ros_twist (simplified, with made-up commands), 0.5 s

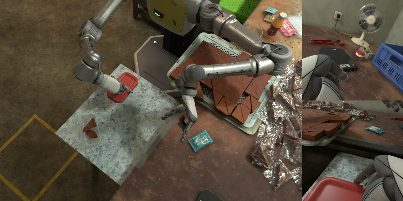R 577 58 98, -47 0 -88, 1 100 0, 64, tips 10 -4 134, 17 105 136, 7 48 68, -11 47 60. L 658 401 234, 79 -21 -58, -26 -97 0, 72, tips 9 10 133, 16 -111 135, 7 -47 80, -11 -44 71. Camera 995 508 1219, -35 -23 -91, -59 80 2

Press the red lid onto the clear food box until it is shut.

right_twist: {linear: {x: 0.058, y: -0.005, z: 0.011}, angular: {x: -0.01, y: 0.00, z: -0.37}}
right_gripper: {position: 0.049}
right_thumb: {thumb_x: 0.000, thumb_y: 0.000, thumb_z: 0.000}
right_index: {index_x: 0.000, index_y: 0.000, index_z: 0.000}
right_middle: {middle_x: 0.000, middle_y: 0.000, middle_z: 0.000}
right_ring: {ring_x: 0.000, ring_y: 0.000, ring_z: 0.000}
left_twist: {linear: {x: 0.000, y: 0.000, z: 0.000}, angular: {x: 0.00, y: 0.00, z: 0.00}}
left_gripper: {position: 0.072}
left_thumb: {thumb_x: 0.000, thumb_y: 0.000, thumb_z: 0.000}
left_index: {index_x: 0.000, index_y: 0.000, index_z: 0.000}
left_middle: {middle_x: 0.000, middle_y: 0.000, middle_z: 0.000}
left_ring: {ring_x: 0.000, ring_y: 0.000, ring_z: 0.000}
